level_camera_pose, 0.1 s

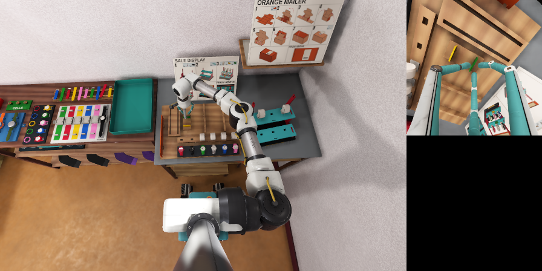R -114 1094 570, 0 100 -1, -4 1 100, 21, tips 0 -17 200, 15 9 200, -14 8 199. Base. Camera 1157, 0 93 36, 100 0 0
R472774393500600499496501600021t500500500i500500500m500500500 B500500500

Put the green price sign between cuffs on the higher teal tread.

R472775393500600499496501600021i501500500m500501500
